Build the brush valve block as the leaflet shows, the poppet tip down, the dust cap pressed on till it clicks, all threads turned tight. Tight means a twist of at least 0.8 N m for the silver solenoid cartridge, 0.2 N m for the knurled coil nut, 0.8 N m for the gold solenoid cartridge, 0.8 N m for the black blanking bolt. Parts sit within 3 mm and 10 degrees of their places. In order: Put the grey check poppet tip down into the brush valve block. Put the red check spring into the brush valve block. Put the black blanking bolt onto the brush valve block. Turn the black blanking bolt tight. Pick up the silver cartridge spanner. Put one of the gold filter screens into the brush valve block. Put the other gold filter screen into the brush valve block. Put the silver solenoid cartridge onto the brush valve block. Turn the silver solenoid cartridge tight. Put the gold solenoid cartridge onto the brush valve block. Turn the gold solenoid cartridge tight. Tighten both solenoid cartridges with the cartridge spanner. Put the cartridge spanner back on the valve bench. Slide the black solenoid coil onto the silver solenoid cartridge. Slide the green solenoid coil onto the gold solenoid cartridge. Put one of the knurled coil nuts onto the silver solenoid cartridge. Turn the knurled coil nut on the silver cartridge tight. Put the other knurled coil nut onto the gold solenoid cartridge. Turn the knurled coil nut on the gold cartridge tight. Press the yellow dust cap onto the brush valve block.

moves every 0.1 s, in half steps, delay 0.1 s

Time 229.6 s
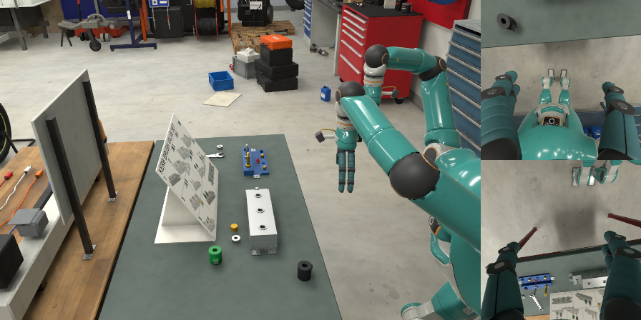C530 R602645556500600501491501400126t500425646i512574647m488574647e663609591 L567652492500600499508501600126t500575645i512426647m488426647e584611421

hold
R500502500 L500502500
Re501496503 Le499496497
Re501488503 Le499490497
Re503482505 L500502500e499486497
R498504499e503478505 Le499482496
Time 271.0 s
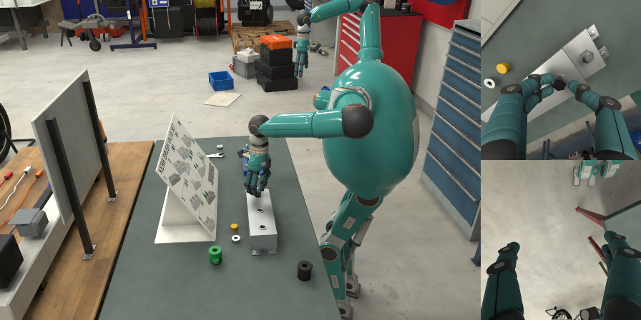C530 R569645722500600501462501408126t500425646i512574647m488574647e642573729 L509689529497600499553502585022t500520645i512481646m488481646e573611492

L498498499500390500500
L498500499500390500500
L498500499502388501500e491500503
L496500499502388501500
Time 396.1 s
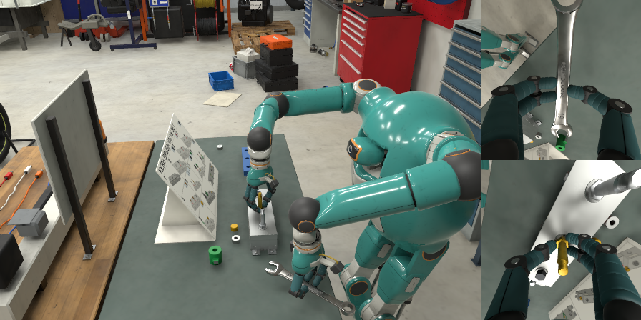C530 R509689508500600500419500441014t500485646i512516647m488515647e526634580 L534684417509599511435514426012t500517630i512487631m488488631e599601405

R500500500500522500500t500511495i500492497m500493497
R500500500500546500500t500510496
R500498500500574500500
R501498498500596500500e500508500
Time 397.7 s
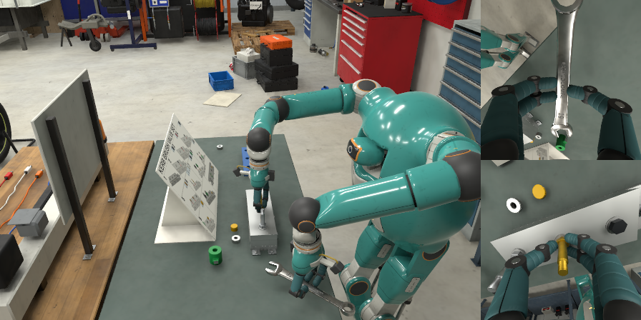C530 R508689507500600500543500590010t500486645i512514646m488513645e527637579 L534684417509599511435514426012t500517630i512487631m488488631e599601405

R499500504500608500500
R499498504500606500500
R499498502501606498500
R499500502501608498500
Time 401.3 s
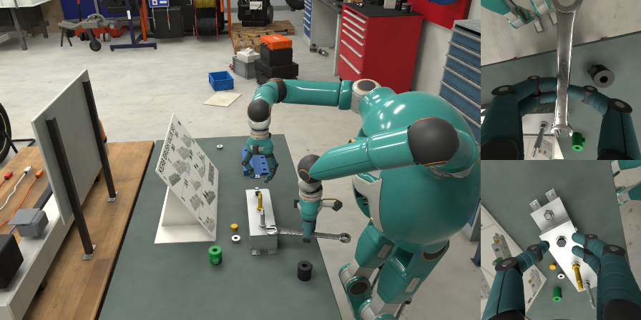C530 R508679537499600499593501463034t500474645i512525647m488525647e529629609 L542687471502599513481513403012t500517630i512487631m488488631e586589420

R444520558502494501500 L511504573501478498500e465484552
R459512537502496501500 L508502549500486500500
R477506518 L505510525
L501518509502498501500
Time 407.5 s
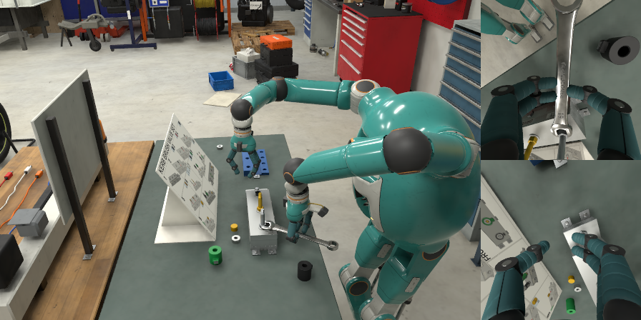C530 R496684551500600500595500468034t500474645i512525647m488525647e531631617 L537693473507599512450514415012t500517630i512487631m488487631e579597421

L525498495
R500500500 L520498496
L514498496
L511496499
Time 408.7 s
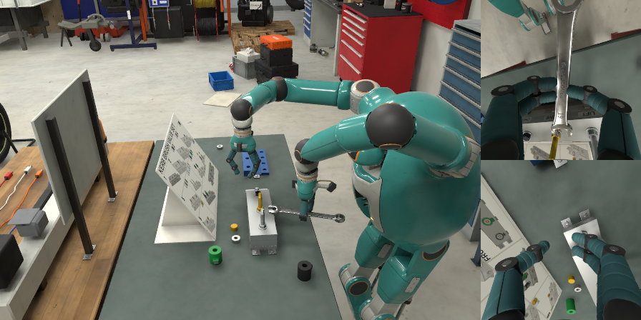C530 R496684551500600500595500468034t500474645i512525647m488525647e531632617 L544690500503599513476514404012t500517630i512487631m488487631e570588440

L500508525
L499502508
hold
hold
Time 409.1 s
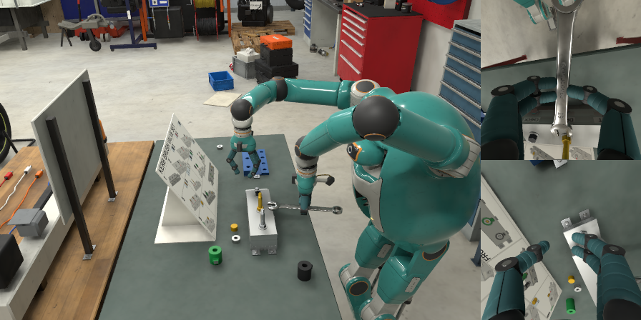C530 R496684551499600500595501468034t500474645i512525647m488525647e531632617 L544692505502599514481514403012t500517630i512487631m488487631e569588443

hold
hold
hold
L501498498
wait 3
L492504498498500499500
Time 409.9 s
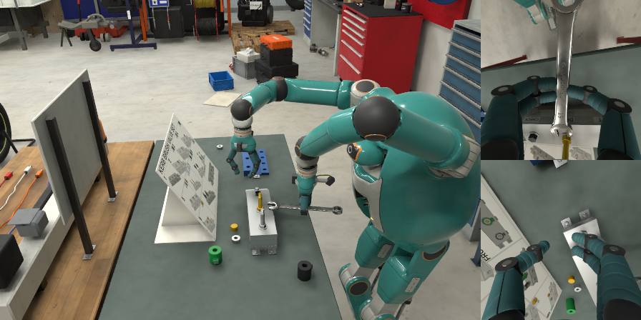C530 R496684551499600500595501468034t500474645i512525647m488525647e531632617 L544692505502599514481514403012t500517630i512487631m488487631e569588443

L487508494
L487506496
L488500498
L485498500
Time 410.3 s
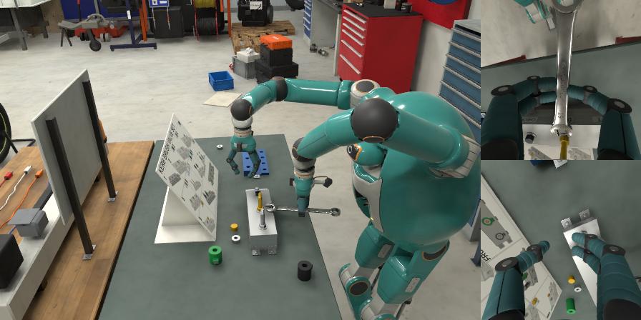C530 R496684551500600500595500468034t500474645i512525647m488525647e531632617 L542693504503599513481513403012t500517630i512487631m488487631e568590443

L484498499
L482498498
L482498498
L490500499
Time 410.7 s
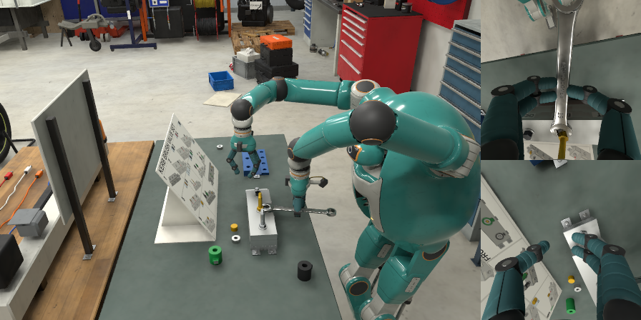C530 R496684551499600500595501468034t500474645i512525647m488525647e531632617 L539693504503599513481513403012t500517630i512487631m488487631e567591443

L496500501
hold
hold
L494498498
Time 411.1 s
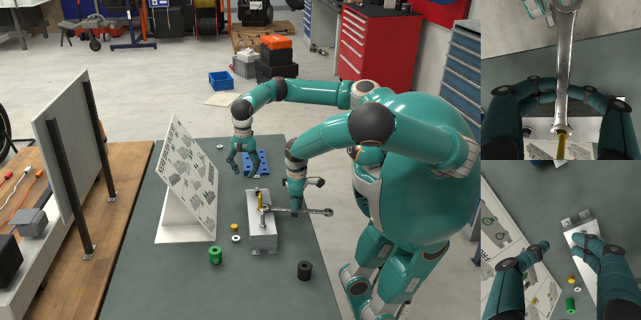C530 R496684551499600500595501468034t500474645i512525647m488525647e531632617 L537693504503599513481513403012t500517630i512487631m488487631e567592443

L488498498
L488500498
L490500499500502500500
L494498492500510500500
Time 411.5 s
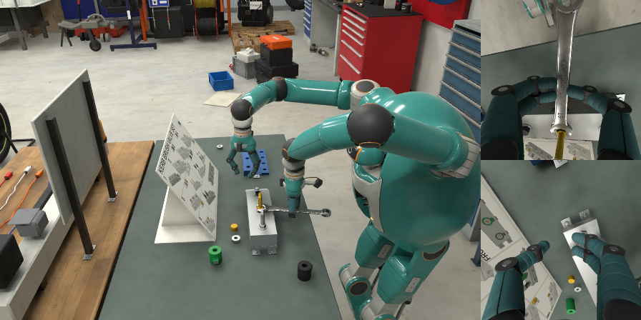C530 R496684551499600500595501468034t500474645i512525647m488525647e531632617 L535693504503599513480513403012t500517630i512487631m488487631e566593443

L497498484500518500500
L496500480500522500500i500515490m500512493
L494500479500522500500
L493498481499522502500
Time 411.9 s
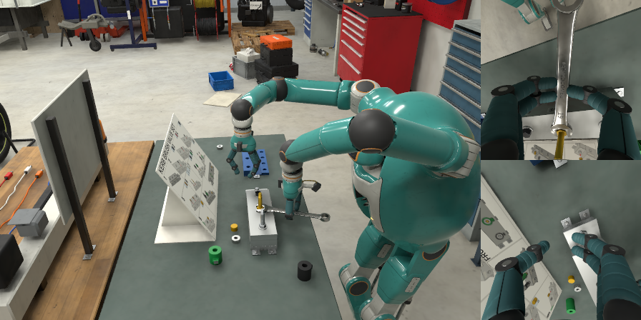C530 R496684551499600500595501468034t500474645i512525647m488525647e531632617 L534693500505599513466514407012t500517630i512487631m488487631e566595440

L493498481499522502500
L491498481500524500500
L490498480500524500500
L490498480500522500500e502504492
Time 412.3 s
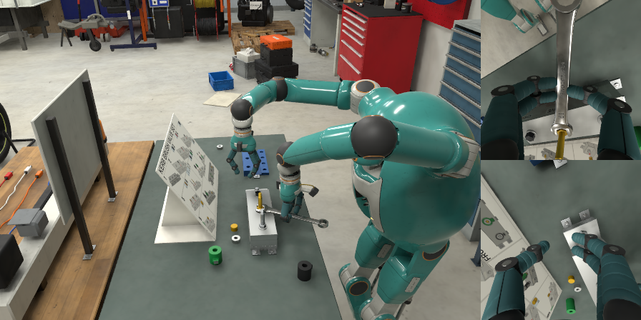C530 R496684551499600500595501468034t500474645i512525647m488525647e531632617 L533693496507599512452514413012t500517630i512487631m488487631e567597437

L488498479499524502500
L488498479499524502500
L486498479499524502500
L484498478499524502500
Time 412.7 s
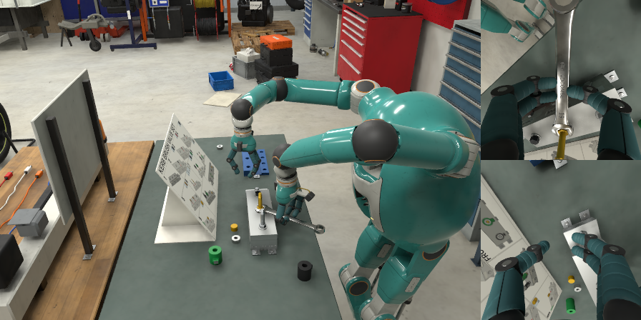C530 R496684551499600500595501468034t500474645i512525647m488525647e531632617 L531693493509599511439514422013t500517630i512487631m488487631e567598436

L482498477499524502500
hold
L491498489499506502500
hold
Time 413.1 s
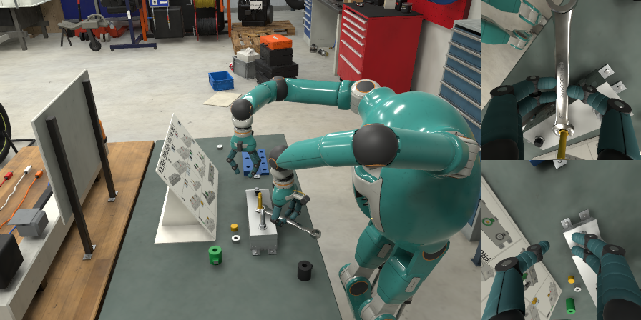C530 R496684551499600500595501468034t500474645i512525647m488525647e531632617 L529693491510599510430514430013t500516630i512486631m488487631e567600435

hold
L498498499499494502500
L503498503499486502500
L503498503500490500500
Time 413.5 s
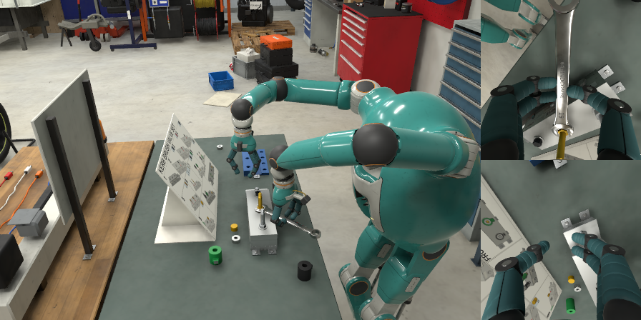C530 R496684551499600500595501468034t500474645i512525647m488525647e531632617 L529693491509599510432513428012t500517630i512487631m488487631e567600435

L504498499500496500500
L507500498
L510500495
L508498496
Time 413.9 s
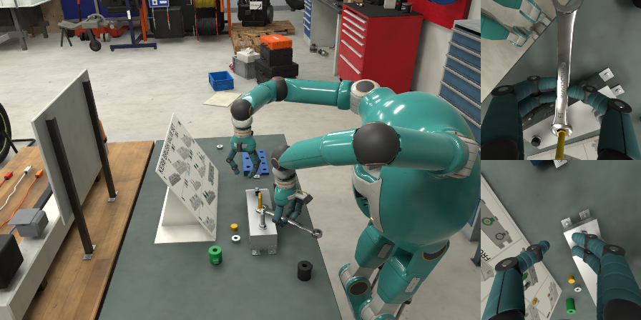C530 R496684551500600500595500468034t500474645i512525647m488525647e531632617 L530693491509599510434513426012t500517630i512487631m488487631e567599434

hold
hold
R500478500 L509500497
R500454500 L517500493
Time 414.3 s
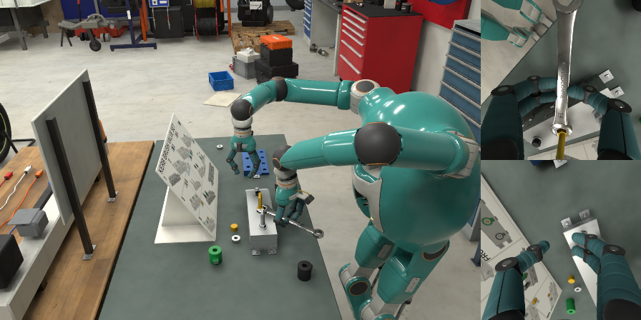C530 R496683551500600500595500468034t500474645i512525647m488525647e531632617 L531693491509599510434513426012t500517630i512487631m488487631e568599434

R502434501 L522498490
R503428499 L525498489
R500438500 L522498490
R500454500 L518500491
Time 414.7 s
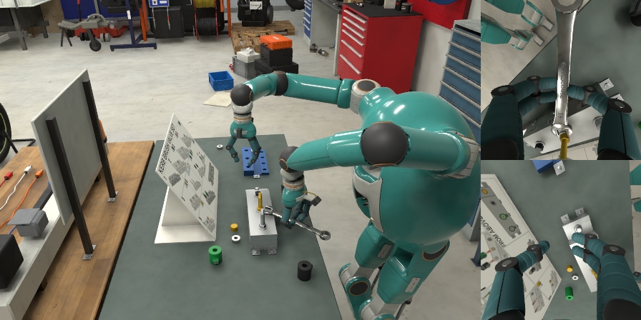C530 R496669551499600500595501468034t500474645i512525647m488525647e531626616 L536693488509599510434513426012t500517630i512487631m488487631e570598431

R500476500 L514500494
R500492500 L508494496
L503472497i500514491
L498444499
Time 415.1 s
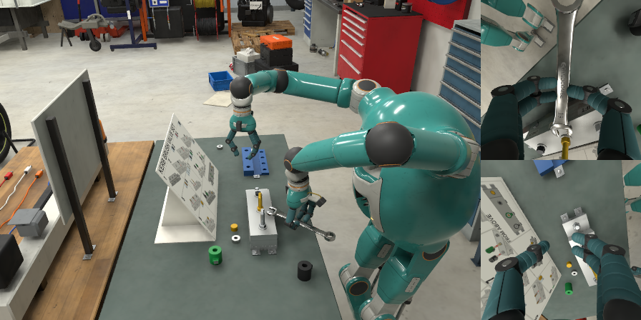C530 R496665551500600500595500468034t500474645i512525647m488525647e531623616 L539692487509599510434513426012t500517630i512487631m488487631e572597429

L492418499
L480404498
L447414496e503476516
L418436493e482492530
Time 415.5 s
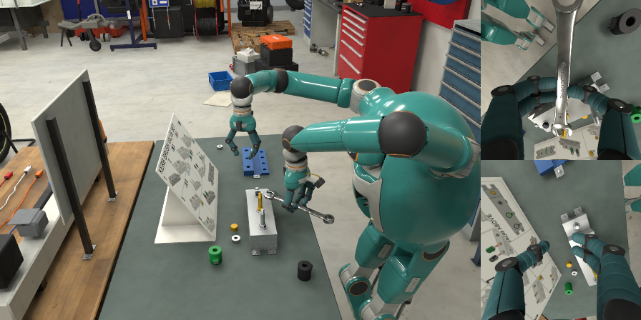C530 R497665551499600500595501468034t500474645i512525647m488525647e531623616 L535674487508599510434513426012t500517630i512487631m488487631e577591428

L423456492
L443470495
L471486497
hold
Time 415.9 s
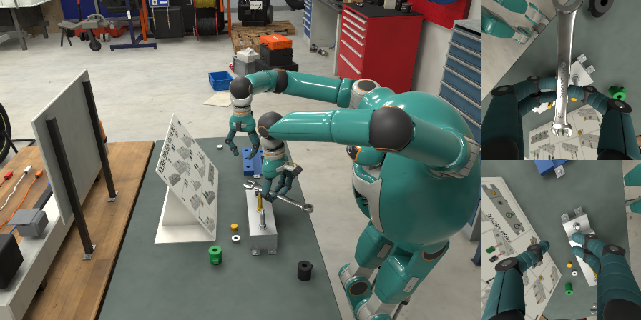C530 R496665551500600500595500468034t500474645i512525647m488525647e531623615 L520666485509599510434513426012t500517630i512487631m488487631e572591434

hold
hold
hold
B501498498
B503494495
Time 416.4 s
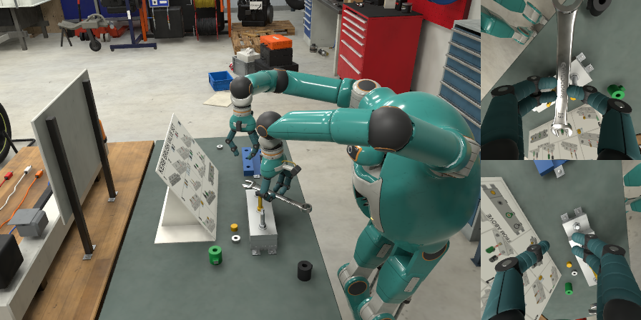C530 R496665551499600500595501468034t500474645i512525647m488525647e531623616 L520666485509599510434513426012t500517630i512487631m488487631e572591435

B506489490
B508485486
B510481482
B512477478
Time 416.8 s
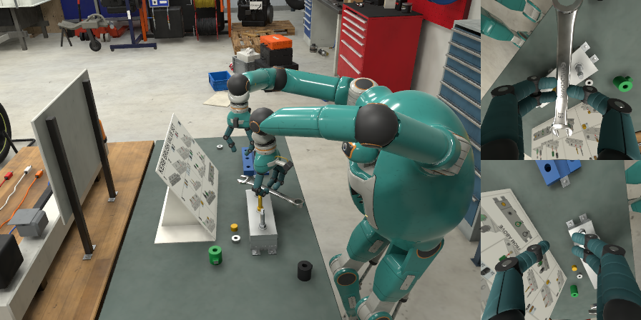C530 R493665562499600500593501464034t500474645i512525647m488525647e530623625 L514666495509599509431513428012t500517630i512487631m488487631e564591442

B514473475
L499498502 B515470473
B516467470
B517465468
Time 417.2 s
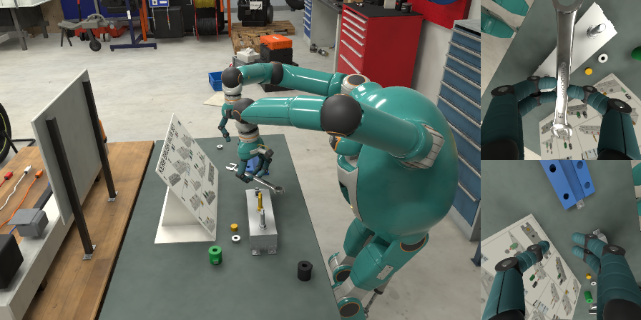C530 R487665584499600500590501457034t500474645i512525647m488525647e529623644 L502666516510599509426513434012t500517630i512487631m488487631e548591459

B518464467
B519463465
B519462464
B519462465
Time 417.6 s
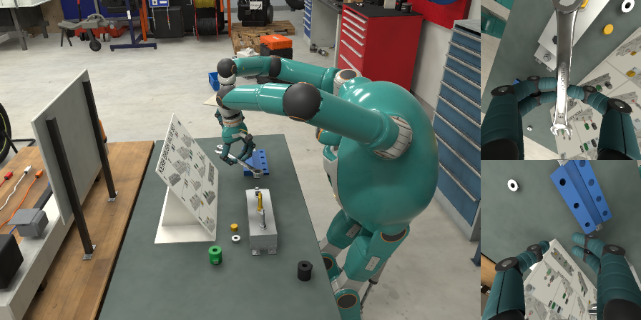C530 R482665613499600500585501447034t500474645i512525647m488525647e530623668 L490666544511599507419513442012t500517630i512487631m488487631e529590482

B519462466
B518463466
R500500500 B518465467
B517467469
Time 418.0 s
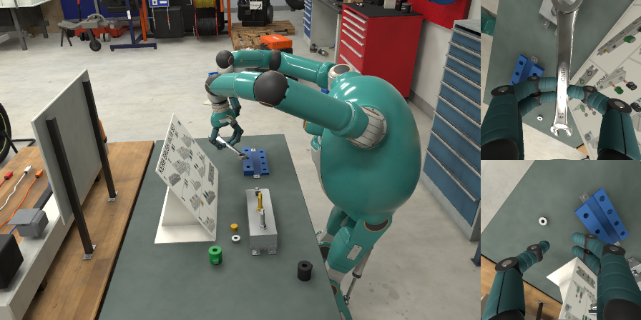C530 R480665639500600500580500440034t500474645i512525647m488525647e533623687 L482665569511599506414513450012t500517630i512487631m488487631e517590501

B515470472
B514472475
B512476478
B510480481
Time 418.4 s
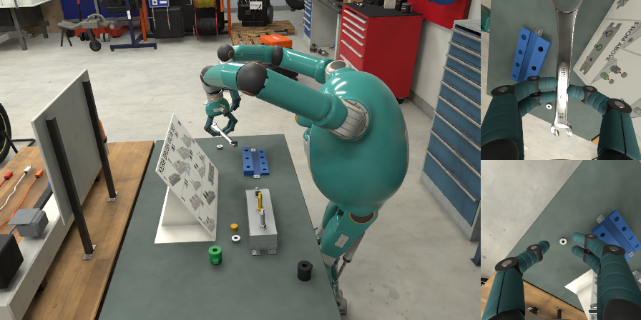C530 R481665665500600500574500433034t500474645i512525647m488525647e538623710 L476665595512599505410513458012t500517630i512487631m488487631e504590527

B509484484
B507488489
B504492493
hold
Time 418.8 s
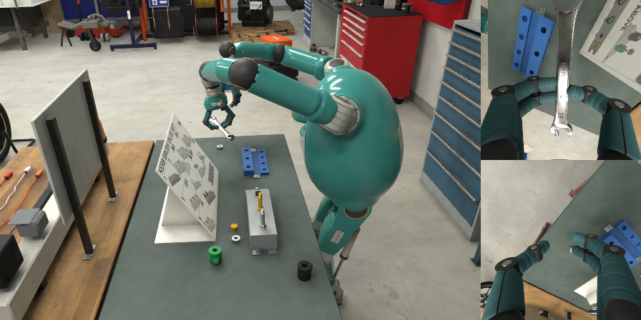C530 R481665674500600500572500430034t500474645i512525647m488525647e541623717 L474666605512599505409513461012t500517630i512487631m488487631e500590535

hold
hold
hold
hold
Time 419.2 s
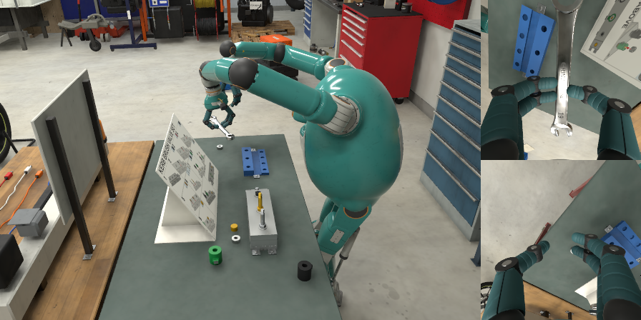C530 R482665675500600500572501430034t500474645i512525647m488525647e541623718 L475665605512599505409513461012t500517630i512487631m488487631e500590536

hold
hold
Li500513492m500513492
hold
hold
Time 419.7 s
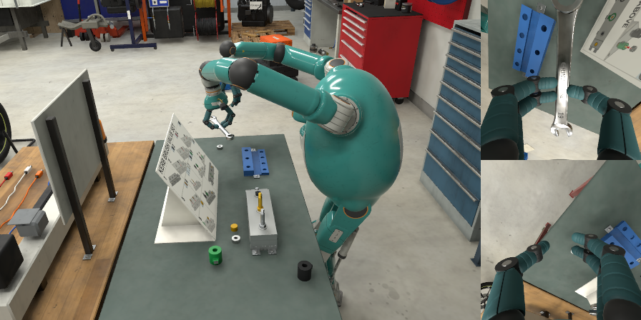C530 R482665675500600500571501430034t500474645i512525647m488525647e541623718 L475665605512599505409513461012t500517630i512487631m488487631e500590537

L495488523501528503500
L487476548502560507500
L480470563503584511500
L474472567503596511500
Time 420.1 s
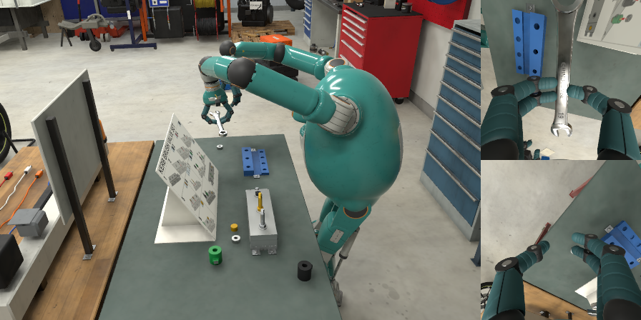C530 R482665675500600500571501430034t500474645i512525647m488525647e541623718 L472662612510599503401510490012t500517630i512487631m488487631e499591542

L467496557499594504500
L461530544495588496500
L455572530493586496500
L450602520495584496500
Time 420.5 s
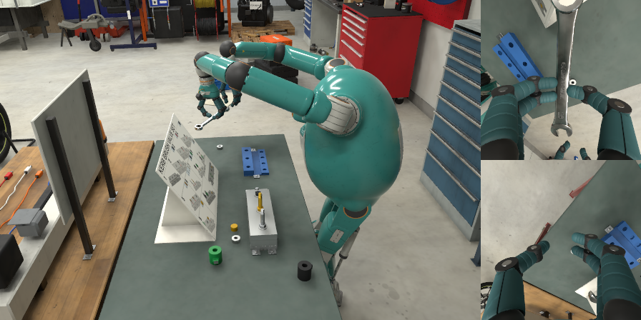C530 R482665675500600500571501430034t500474645i512525647m488525647e541623718 L465665623509599495418511556012t500517630i512487631m488487631e496599559

L444614510496582499500
L442612503498580499500
L444602497499574502500
L450592493501564503500
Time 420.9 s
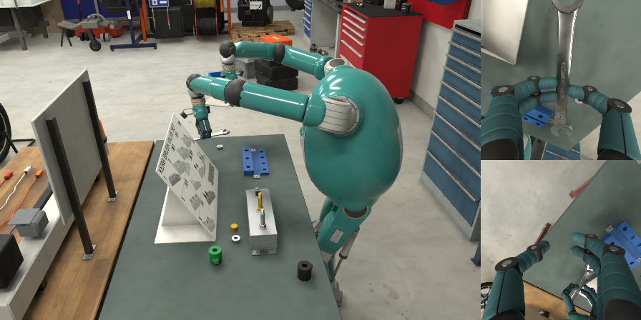C530 R482665675500600500571501430034t500474645i512525647m488525647e541623718 L452691625505599486471515595012t500517630i512487631m488487631e494622574

L464574493501544503500
L480556496501522503500
L492538499501508503500
L496528499
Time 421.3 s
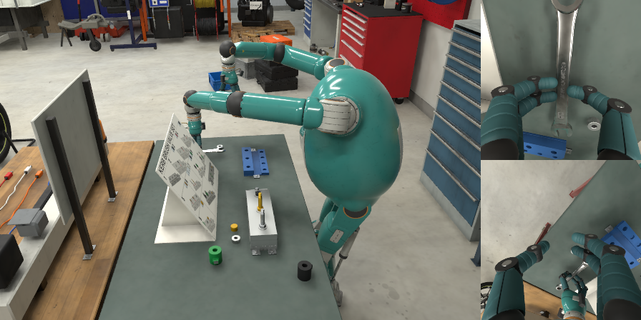C530 R482665675500600500571501430034t500474645i512525647m488525647e541623718 L447704624502599486492514599012t500517630i512487631m488487631e495630577

L497524501
L500522500
L500514500
L500504500
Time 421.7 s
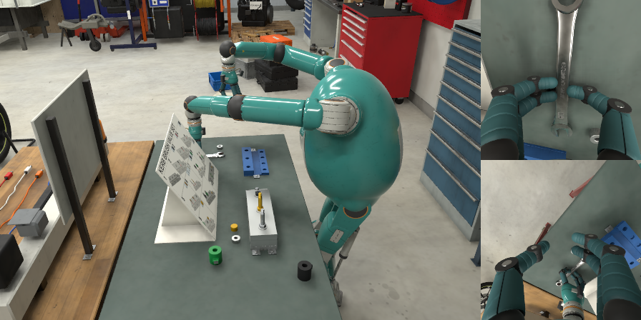C530 R482665675500600500571500430034t500474645i512525647m488525647e541623718 L446709624501599486492514599012t500517630i512487631m488487631e495634578

hold
hold
Lt500493496i500507497m500507497
Lt500500501i500501500m500501500
Lt500502500i500498500m500498500
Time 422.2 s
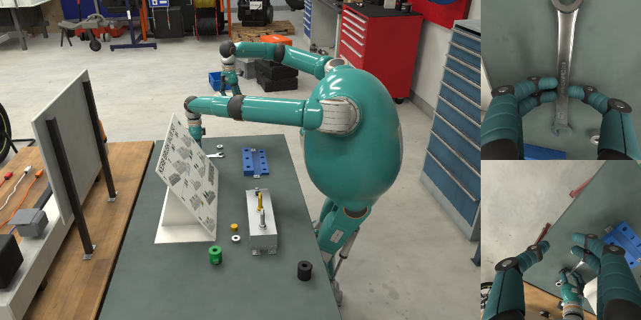C530 R482665675500600500571500430034t500474645i512525647m488525647e541623718 L446709624501599486492514599012t500517630i512487631m488488631e495634578

Lt500503500i500497500m500497500
Lt500504500i500495500m500495500
Lt500507500i500493500m500492500
hold
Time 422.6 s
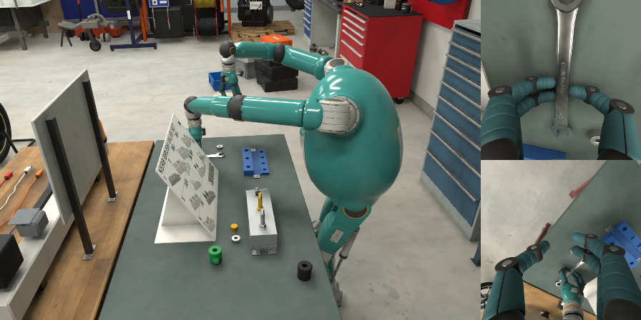C530 R482665675500600500571500430034t500474645i512525647m488525647e541623718 L446709624501599486492514599021t500521630i512483631m488483631e495634578

L500500500t500505500
Lm500499499
Lt500501500
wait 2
L500478500t500499500
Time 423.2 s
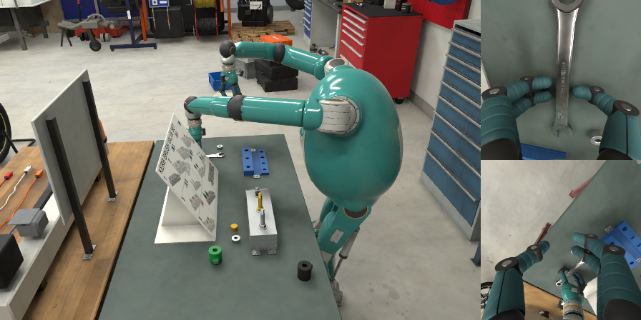C530 R482665675500600500571501430034t500474645i512525647m488525647e541623718 L447709624501599486492514599029t500525629i512479631m488479630e495634578

L500458500
L500452500t500497500
L502460501
L500476500
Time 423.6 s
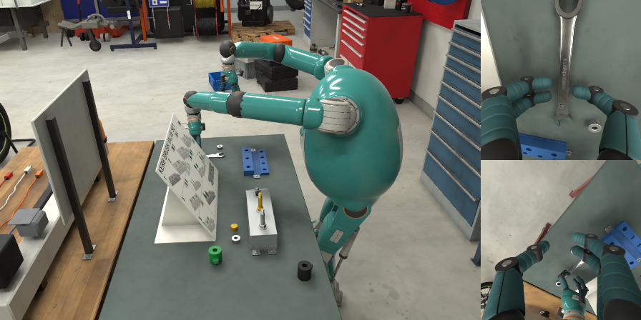C530 R482665675500600500571501430034t500474645i512525647m488525647e541623718 L447701624501599486492514599027t500523629i512479631m488479630e494629576

hold
L500500500
hold
hold
hold
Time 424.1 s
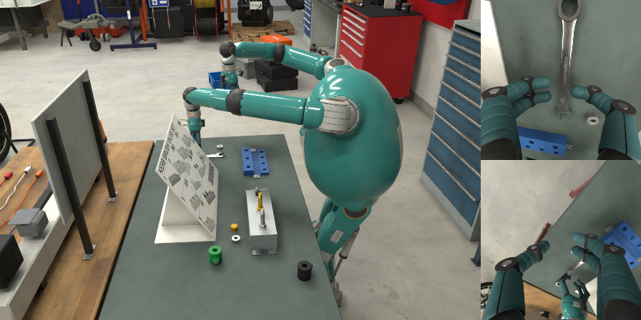C530 R482665675500600500571500430034t500474645i512525647m488525647e541623718 L447699624501599486492514599026t500522629i512479631m488479630e494628576

hold
L499500502
hold
hold
hold
